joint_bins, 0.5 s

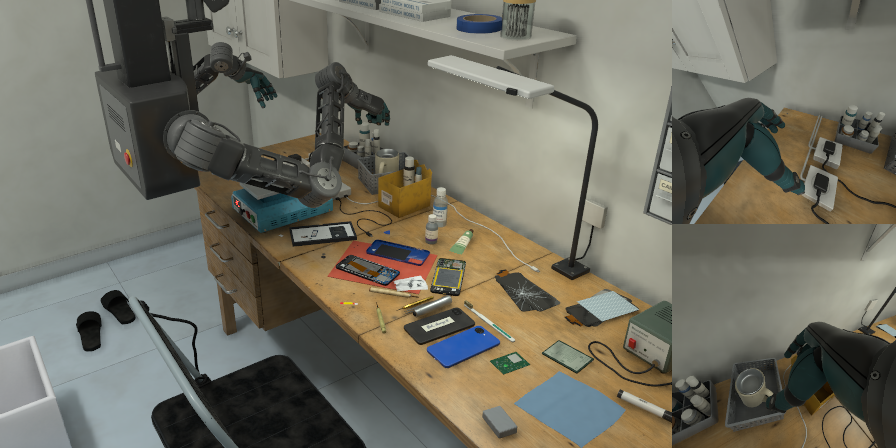R joints 57 15 -39 97 12 -102 89, 655 -88 245, 33 34 -88, 72 -69 0, 47, tips 15 4 125, 15 89 126, 6 44 74, -10 40 66. L joints 28 56 -10 138 42 -102 92, 480 285 254, 32 -34 -88, -73 -68 0, 89, tips 15 5 125, 21 -99 126, 4 -99 125, -13 -100 122. Torso joints 248. Camera -446 -1653 929, 46 75 -48, 85 -53 -3

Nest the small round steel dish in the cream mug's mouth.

128 128 128 129 128 127 128 125 128 128 128 128 128 128 128 128 128 128 128 128 128 128 128 128 128 128 128 237 128 128 128 128 128 128 128 128 128 128 128 128 128
